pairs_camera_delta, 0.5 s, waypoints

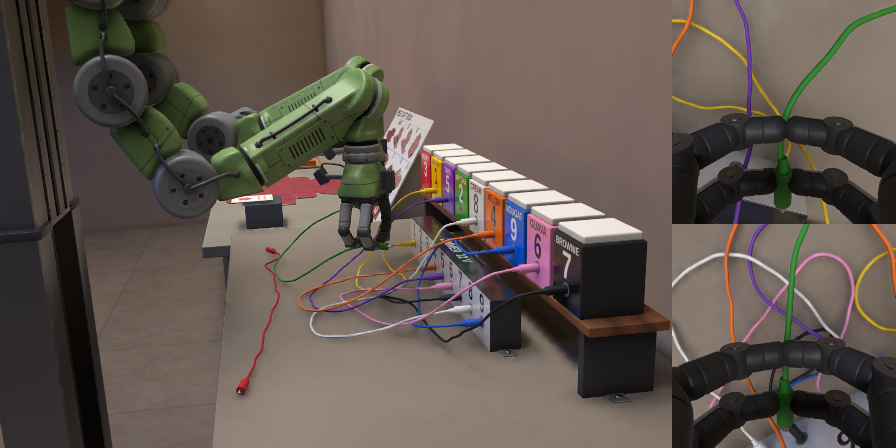R 53 42 1220, 6 97 24, 43 -24 87, 0, tips 18 -4 130, 18 5 130, -18 11 130, -18 -11 130. L 62 -32 1456, 6 97 25, -41 -21 89, 0, tips 19 7 130, 18 -6 130, -18 -11 129, -18 10 129. Base. Camera 447, -5 -97 -24

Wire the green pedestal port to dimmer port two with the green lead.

R: position x=+44 y=-20 z=+23 rotation rx=-1.2 ry=-21.3 rz=-5.7 thumb thumb_x=+0 thumb_y=+19 thumb_z=-17 index index_x=+0 index_y=-30 index_z=-27 middle middle_x=+0 middle_y=-29 middle_z=-24 ring ring_x=+0 ring_y=+30 ring_z=-25 | L: position x=+35 y=+65 z=-28 rotation rx=+0.4 ry=+12.6 rz=+2.8 grip=+1 thumb thumb_x=+0 thumb_y=-20 thumb_z=-17 index index_x=+0 index_y=+30 index_z=-26 middle middle_x=+0 middle_y=+28 middle_z=-22 ring ring_x=+0 ring_y=-28 ring_z=-22 | base forward=+0 left=+0 turn_left=+0.0
